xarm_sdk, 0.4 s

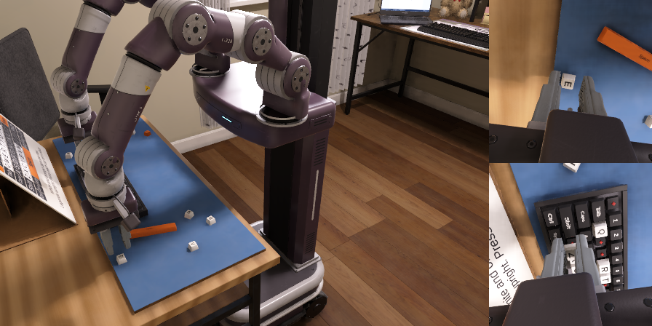R 491 -105 830, 0 -10 -99, -100 2 0, 14. L 523 245 810, 1 -10 -100, -100 2 -1, 25. Base. Camera 623 906 1399, -45 -71 -54, -84 54 -1
right.set_servo_cartesian([491.4, -104.9, 829.8, 179.9, -5.8, -91.4])
right.set_gripper_position(129)
left.set_servo_cartesian([522.7, 244.8, 809.8, -179.4, -5.6, -91.2])
left.set_gripper_position(223)
base.move(0.0, 0.0, 0.0)

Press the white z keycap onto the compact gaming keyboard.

right.set_servo_cartesian([491.5, -106.5, 829.2, 179.9, -5.8, -91.4])
right.set_gripper_position(105)
left.set_servo_cartesian([522.9, 243.2, 809.6, -179.4, -5.6, -91.2])
base.move(0.1, -0.1, 0.0)
